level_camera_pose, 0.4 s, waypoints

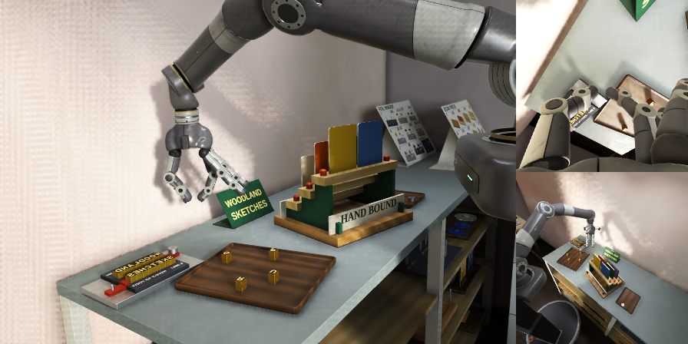R -172 270 1048, 1 100 0, 100 -1 2, 13, tips 0 -19 176, 30 123 158, 0 17 178, -30 118 163. Base. Camera 1297, -1 21 98, 100 5 0
R457568512501600500600499502013t500500500i500500500m500500500r500500500 B500500500

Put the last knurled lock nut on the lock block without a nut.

R476547537501600501597499523012i500501499r500506494
